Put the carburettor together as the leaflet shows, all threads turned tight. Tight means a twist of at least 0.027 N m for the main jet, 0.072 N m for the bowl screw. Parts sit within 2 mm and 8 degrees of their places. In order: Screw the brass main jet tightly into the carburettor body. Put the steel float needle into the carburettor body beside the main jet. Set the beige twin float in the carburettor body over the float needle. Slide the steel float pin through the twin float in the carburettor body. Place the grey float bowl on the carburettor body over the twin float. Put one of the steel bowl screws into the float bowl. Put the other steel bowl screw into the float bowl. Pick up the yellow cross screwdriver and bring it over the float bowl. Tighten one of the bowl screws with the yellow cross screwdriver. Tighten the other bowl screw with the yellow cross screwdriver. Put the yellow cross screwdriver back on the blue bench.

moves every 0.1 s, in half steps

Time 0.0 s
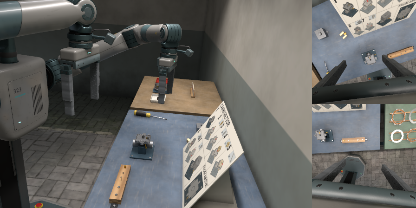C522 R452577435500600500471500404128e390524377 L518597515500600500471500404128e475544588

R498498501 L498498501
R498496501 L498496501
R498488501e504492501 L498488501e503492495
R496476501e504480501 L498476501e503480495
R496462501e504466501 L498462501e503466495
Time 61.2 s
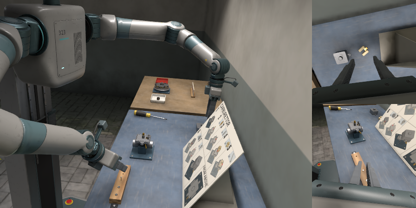C522 R480646456540571558582500443017e413551358 L574633544494600500496500400066e526538607

L496502501499368511500
L496502501497368509500
L498504501496368507500
L500504500494370508500e494506521
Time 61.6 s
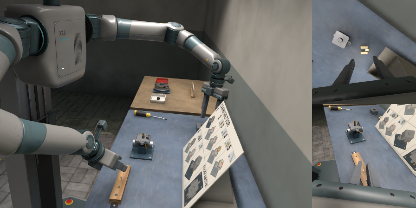C522 R480646456540571558582500443017e413552358 L574633544491599494557500418066e526539609

L502504499493370506500
L504504499491368505500
L502504499490368503500
L504508501490370501500e487492533
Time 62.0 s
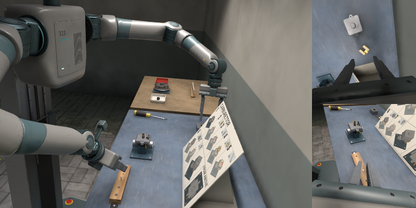C522 R480646456540571558582500443017e413552358 L575635544496599485597500477066e524539614

L504516501489376499500
L504536501491398498500
L502558499494424500500
L500568500496454499500
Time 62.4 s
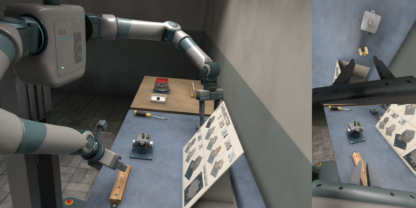C522 R480646456540571558582500443017e413551358 L576641544508598482592500539066e522540618

L498568501
L498548501
hold
hold
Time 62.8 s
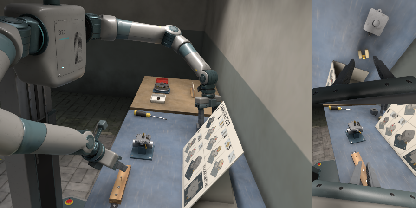C522 R480646456540571558582500443017e413551358 L576649544509598482589500545066e522545617

hold
L498500501
hold
hold
hold
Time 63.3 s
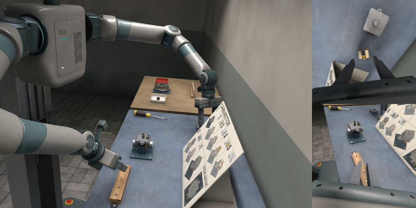C522 R480646456540571558582500443017e413551358 L576649544509598482589500545066e522545617

L498516501
L498536501
L498552501
L498556501500500500490
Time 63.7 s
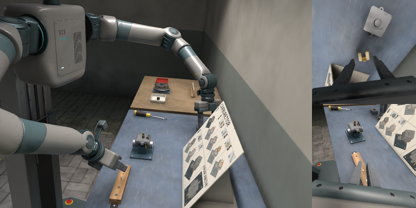C522 R480646456540571558582500443017e413551358 L576655543509598482589500545065e523548615

L499556502
L499548502
L499532502
L498516501
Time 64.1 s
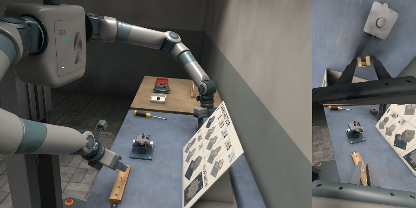C522 R480646456540571558582500443017e413551358 L576662544509598482590500545056e523553613

hold
hold
hold
L499498502500500500485
hold
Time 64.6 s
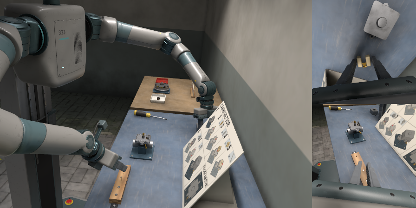C522 R480646456540571558582500443017e413551358 L576663544509598482589500545049e523553613

hold
hold
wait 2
R498516501 L498472501
R500534500500500500495 L496446499e504464507
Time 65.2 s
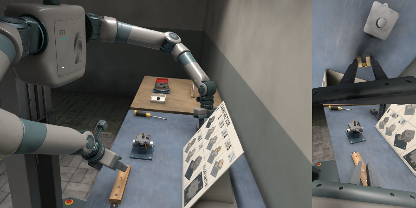C522 R480646456540571558582500443017e413552358 L576662544509598482589500545044e523553613

R500544500 L491420497500496500500e501450516
R498542501 L479408494500494500500e501444518
R498528501 L458408485500486500500
L435416478500478500500
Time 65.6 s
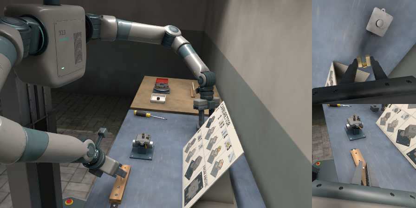C522 R480653456540571558582500443012e414557359 L574649543510598482588500548044e522544617

L409434466501468502500
R498500501500500500488 L389452458501460502500
L376466453501454502500
L368474449501452502500
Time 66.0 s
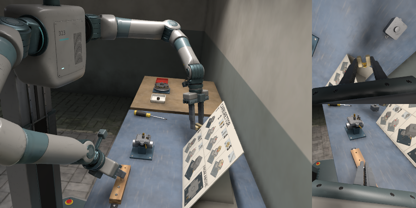C522 R480654456540571558582500443004e414557359 L558640537513598485577499564044e522538619

L366476448501452502500
L366478450500452500500e517504458
L366478450500450500500e521506450
L366478450498450501500e522512435
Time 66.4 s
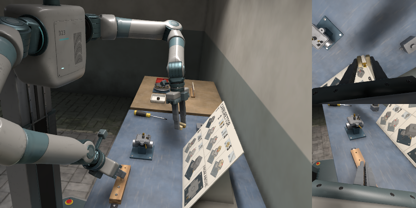C522 R480654456540571558582500443004e414557359 L537637528517598489557499582044e524538614

L366478450499450502500e525516422
L366478450501450502500
L366478450501450502500
L369480451500452500500
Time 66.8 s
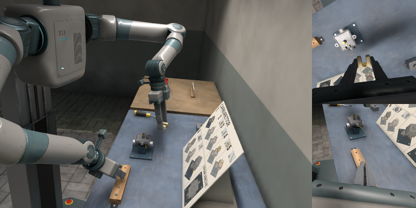C522 R480654456540571558582500443004e414557359 L515633520519598494532500595044e528541601

L381486458500456500500
L397498464500462500500e511538395
L429516477500474500500
L459532487
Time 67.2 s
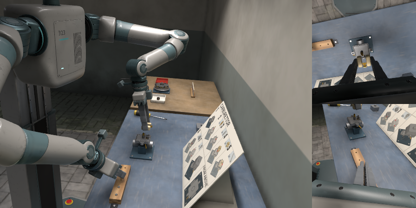C522 R480654456540570558582500443004e414557359 L498633513520598498511499599044e530548584

L480530497
hold
hold
hold
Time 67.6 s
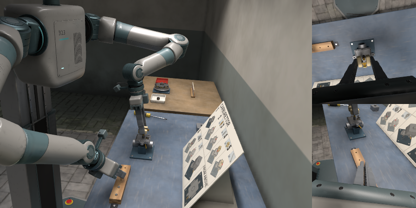C522 R480654456540571558582500443004e414557359 L496636513520598499509499600044e530551581

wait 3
L501500502
L501500504
hold
hold
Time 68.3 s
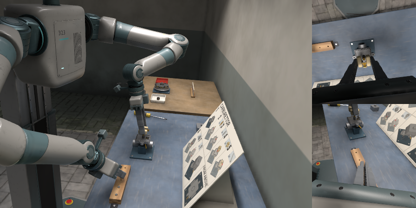C522 R480654456540571558582500443004e414557359 L496637513520598499509499600044e529552582

hold
L499508502
L500518500
L500522500
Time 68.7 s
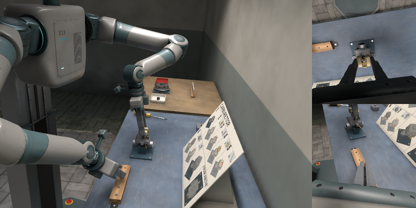C522 R480654456540571558582500443004e414557359 L497638513520598499509499600044e529552582

L498522501
L499518502
L501514502
L501512502
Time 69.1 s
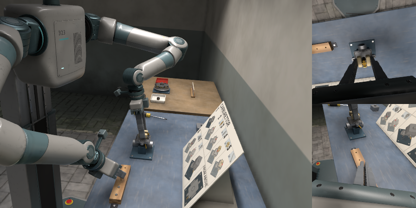C522 R480654456540571558582500443004e414557359 L497641513520598499509499600044e529555582

L501510502
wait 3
L499500502
hold
hold
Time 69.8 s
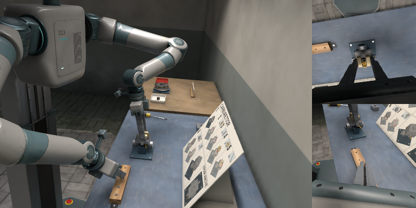C522 R480654456540571558582500443004e414557359 L497643513520598499509499600044e529556582

R499478502 L501500502
R499456504498504501500
R504440507493512504500 L501502502
R508438512488524510500 L501504502e500500500
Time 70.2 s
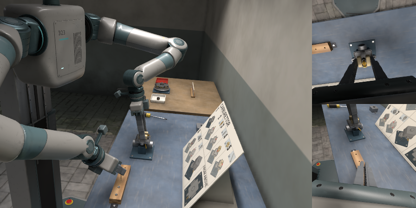C522 R480649456541572557581500441004e413555358 L497643513520598499509499600044e529556582

R513456517480542518500e533518511 Le499498498
R518474520474560526500e576540530 L499504502
R525488522472574533500e622554554
R524494526472586540500e663556579
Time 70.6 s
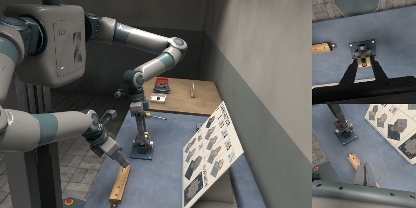C522 R483644458543583535561502421004e422559362 L497644513520598499509499600044e529556582

R524496531474592547500 L499502502499498498513
R518496534479598554500
R514496540484600559500 L499500502
R512494547493602562500 L499498502498500501500
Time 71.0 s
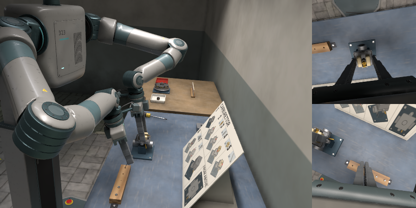C522 R486644462531595509520502402004e449566378 L497644513521598499508499600057e529557581

R509494552502602562500 L499488502
R509492558512602561500 L499464502500502500500
R510490562521602558500 L506444507500506500500
R514488567532602553500 L527438521501516502500e505436546
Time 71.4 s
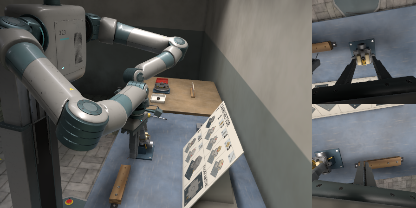C522 R489643472495600503457500410004e462570391 L497640513520598498509500600057e529554583

R518488570539602549500 L552448541501530504500e501424587
R523488572548602542500 L577472563502546506500e489428626
R530486573552602535500 L594492579502556508529e476442645
R536484573556602527500 L607504587502562508500e466448646
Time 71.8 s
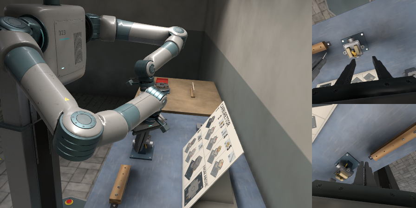C522 R492641483480592534415501448004e458578390 L508634521517598495530499595074e528543599

R539486570558598518500 L610508590502564508500e460456633
R538494566555590511500 L613508592502566508500e459458614
R535506561547576505500 L613508592504566507500
R523522550532550501500 L615508593506566505500
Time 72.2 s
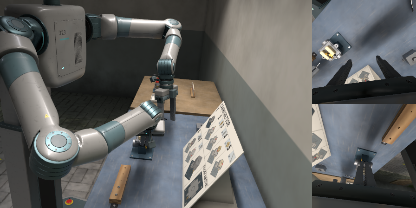C522 R499640494498576565400500497004e444589386 L526636536509599492561500579086e522536619

R513532538 L615510593506568505500
R505526524 L614512596506568505500
L616510595507568504500
L614508596507566502500e490496515
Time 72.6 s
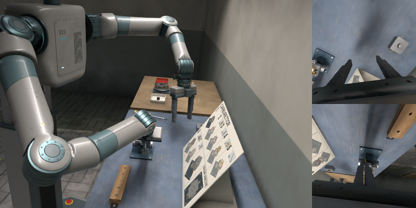C522 R501645499506571570400500508004e440594388 L545638551503600493586501551086e517534628

L614508596509566502500e497502505
L614508596508568500500e503506495
L611512592508566500500e511510486
L603516586508560500500e512520478
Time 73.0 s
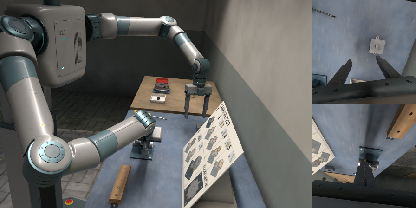C522 R501645499506571570400500508004e440595388 L564640566500600497599501517086e517534629

L586524571508550500500e512522476
L555536546506534498500
L528540525
L509530510
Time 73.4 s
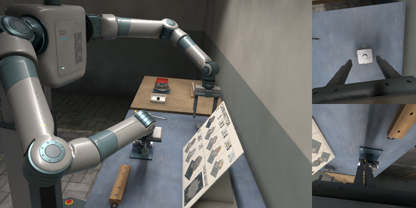C522 R501645499506571570400500508004e440595388 L575645575499600500600501496086e518538626

hold
hold
hold
hold
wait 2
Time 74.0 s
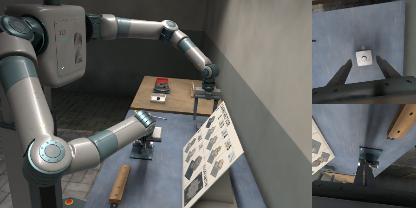C522 R501645499506571570400500508004e440595388 L576648576500600500600500494086e519539625

R497498497 L497496497
L496494495
hold
hold
hold
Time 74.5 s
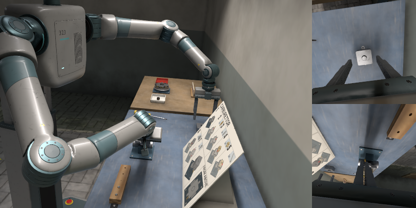C522 R501645499506571570400500508004e440595388 L575647576500600500600500494086e519539625

hold
R500498506
R500498515
R501498518
R501498516
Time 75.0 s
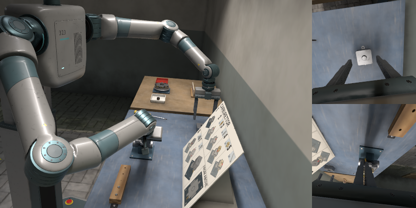C522 R501645501506571570400500508004e441595389 L575647576500600500600500494086e519539625

R500496515
R499496511
R498498507
hold
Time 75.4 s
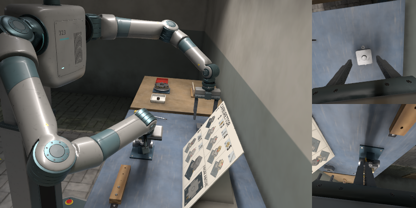C522 R501645502506571570400500508004e442595390 L575647575500600500600500494086e519539625

R498498507
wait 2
R498498499
R496498493504502499500e495494491
R496498493510502499500e484500488
R498500492516502497500
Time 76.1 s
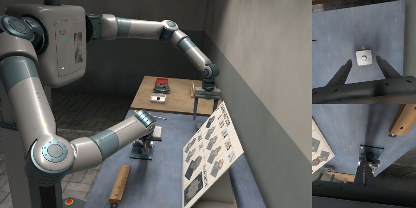C522 R501645502506569572400500509004e441595389 L575647576500600500600500494086e519539625

R498500494516500497500
R499498496510500499500
R497498503
R498498509
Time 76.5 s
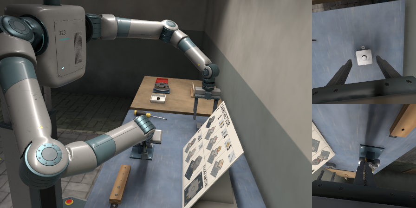C522 R501645501507565576400500509004e438596388 L575647575500600500600500494086e519539625

R499498511
R499498511
R498498507
hold
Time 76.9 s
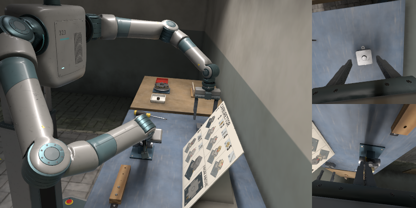C522 R501645503507565576400500509004e439597389 L575647576500600500600500494086e519539625

hold
hold
R498498507 L498516499
R499498511 L497534497
R499498511 L499550496
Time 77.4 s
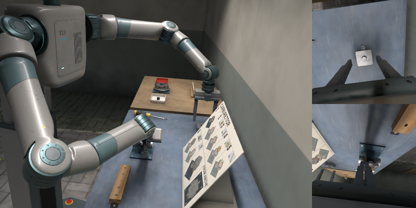C522 R501645504507565576400500509004e439597390 L575650575500600500600500494086e519540625

L499554496500500500488
L499552498
R498498501500500500510 L498544499
R498498501500500500508 L498530499
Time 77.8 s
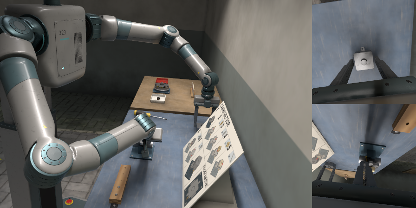C522 R502645504507565576400500509013e440597390 L576659575499600500600501494074e520546622

hold
R494500500
L496498499499500498483
hold
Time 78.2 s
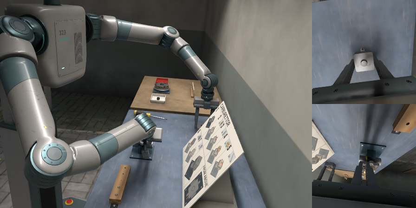C522 R502645504507565576400500509011e440597390 L576660575500600500600500494063e520547621

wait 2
L498498499500500500493
R495498491
R495498483498500501500
R496498480486500502500
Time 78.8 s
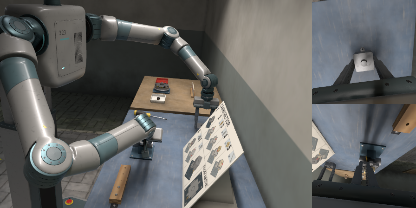C522 R502645504507565576400500509011e439597390 L575660575500600500600500494063e520547622

R499498484470500503500
R503498491449498505500
R508498493433500505500
R512496490421500507500
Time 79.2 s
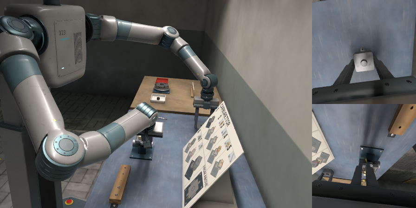C522 R502645502504581559400499508012e450591393 L575660575500600500600500494063e520547622

R515492487418502505500
R515490487426502505500
R511490488440500503500
R505492490463500501500
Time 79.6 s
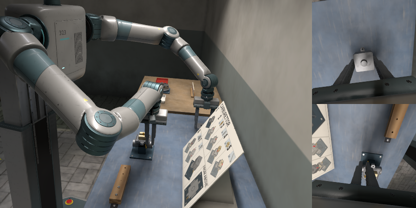C522 R504644501502597522400499509012e470581407 L575660575500600500600500494063e520547621

hold
R498496494492500500500
hold
hold
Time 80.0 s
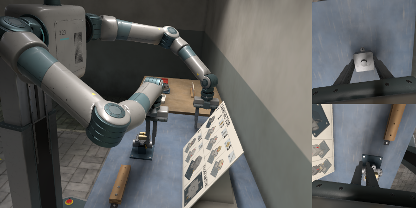C522 R505644500502599514400500509012e473579411 L575660575500600500600500494063e520547622

hold
R498500509
R498500515
R499500519
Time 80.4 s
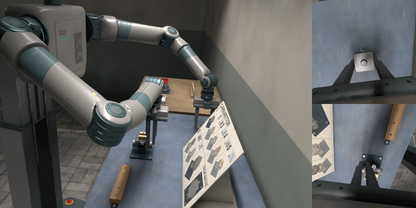C522 R505644501501599513400500509012e474579412 L575660575500600500600500494063e520547622

R499498517
R498498513
R497496511
R497496511
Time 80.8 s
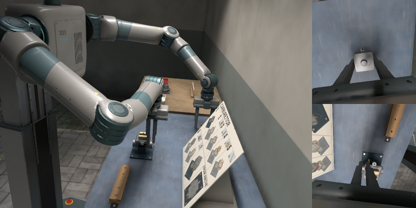C522 R505644503501599513400500509012e475579414 L575660575500600500600500494063e520547622

R499496511
R498496509
hold
hold
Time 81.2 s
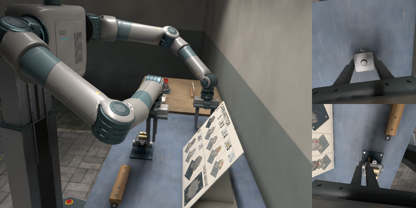C522 R505643505501599513400500509012e476579416 L575660575500600500600500494063e520547622

hold
R499498504
R498498509
R498500509
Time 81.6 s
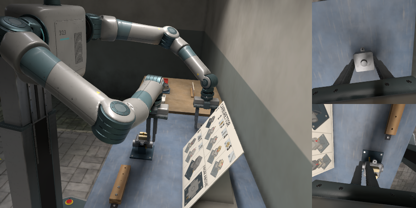C522 R505643506501599514400500509012e476579416 L575660575500600500600500494063e520547622

hold
hold
R500498492 L498470499
R499492482 L492444494
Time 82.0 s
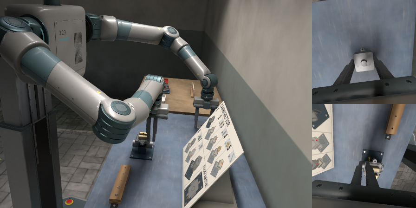C522 R505643506501599513400500509012e476579417 L575660575500600500600500494063e520547622

R500474471 L475420480
R492454461 L452414464e496448516
R482452439498500501500 L424426441e498448509
R466464414496500499500 L403442425
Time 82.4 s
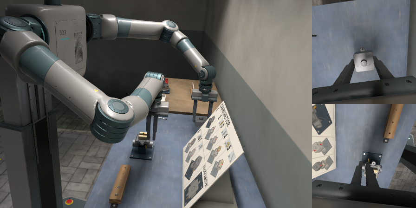C522 R505638500501599513400500509012e475576411 L570648570501600500600499494063e519538626

R454486393494500500500 L387458414501502502500
R443504379492500500508 L383462407
R439514372492500502500 L379466409
R437518371490500503500 L379466407
